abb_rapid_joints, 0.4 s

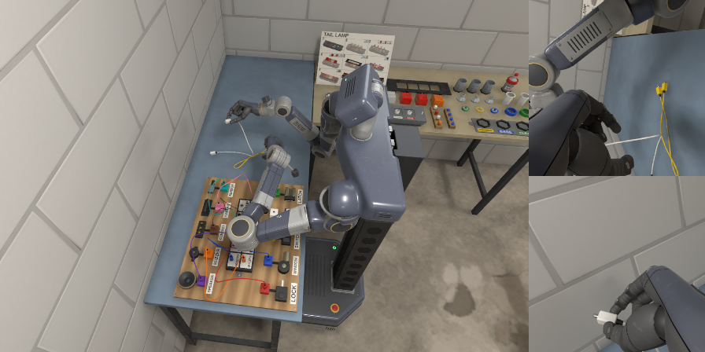R joints 76 24 -54 124 32 -60 59, 519 -289 289, 70 53 -49, 68 -70 21, 2, tips 16 35 124, 16 59 125, 6 45 63, -10 42 56, -22 42 51. L joints 11 78 -87 114 50 -48 -12, 344 -170 229, 55 -32 -77, 38 92 -11, 19, tips 15 -23 124, 15 -70 125, 6 -43 74, -10 -40 66, -22 -39 59. Torso joints 648. Base. Camera 241 777 1289, 7 -61 -79, -99 -12 0
T_ROB_R: MoveAbsJ [75.7,24.2,-54.3,123.8,31.6,-60.1,58.5], vmax, fine, tool0;
T_ROB_R: g_MoveTo 1.9;
T_ROB_R: Set_thumb [15.6,35.2,124.2];
T_ROB_R: Set_index [15.7,58.9,125.3];
T_ROB_R: Set_middle [6.5,45.3,62.6];
T_ROB_R: Set_ring [-10.3,41.9,55.9];
T_ROB_R: Set_little [-21.8,41.8,50.7];
T_ROB_L: MoveAbsJ [10.6,77.8,-87.1,113.7,49.8,-48.0,-11.7], vmax, fine, tool0;
T_ROB_L: g_MoveTo 18.7;
T_ROB_L: Set_thumb [15.0,-23.2,124.4];
T_ROB_L: Set_index [15.0,-70.3,125.3];
T_ROB_L: Set_middle [6.5,-43.3,74.0];
T_ROB_L: Set_ring [-9.8,-40.4,65.8];
T_ROB_L: Set_little [-21.6,-39.4,59.2];
Set_torso [647.7];
Set_base [0.0,0.0,0.0];

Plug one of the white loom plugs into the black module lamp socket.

T_ROB_R: MoveAbsJ [81.6,44.5,-40.8,120.3,75.5,-66.7,49.3], vmax, fine, tool0;
T_ROB_R: g_MoveTo 0.0;
T_ROB_R: Set_thumb [17.4,48.5,120.0];
T_ROB_R: Set_index [17.7,44.9,120.1];
T_ROB_R: Set_middle [6.4,45.3,62.4];
T_ROB_R: Set_ring [-10.4,41.8,56.3];
T_ROB_R: Set_little [-21.3,41.3,51.1];
T_ROB_L: MoveAbsJ [-13.0,73.0,-81.7,97.5,28.2,-55.3,4.9], vmax, fine, tool0;
T_ROB_L: g_MoveTo 18.6;
T_ROB_L: Set_thumb [15.2,-23.1,124.3];
T_ROB_L: Set_index [14.9,-70.5,125.3];
T_ROB_L: Set_middle [6.4,-43.3,74.1];
T_ROB_L: Set_ring [-9.8,-40.2,65.4];
T_ROB_L: Set_little [-21.1,-39.6,58.6];
Set_base [-0.2,-0.2,0.0];
